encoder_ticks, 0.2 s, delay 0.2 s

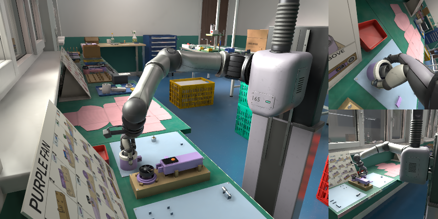R joints 101 30 57 72 93 89 -34, 554 -205 32, 5 17 -98, -29 -94 -18, 52, tips 13 11 104, 21 75 105, 5 76 106, -9 36 47. Torso joints 664. Base. Camera 878 379 448, -59 -73 -35, -78 63 1
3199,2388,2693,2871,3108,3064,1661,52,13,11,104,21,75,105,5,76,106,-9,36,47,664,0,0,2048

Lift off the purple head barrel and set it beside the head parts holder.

3212,2393,2696,2878,3112,3075,1658,59,12,7,104,21,79,105,5,80,105,-9,36,47,664,0,0,2048
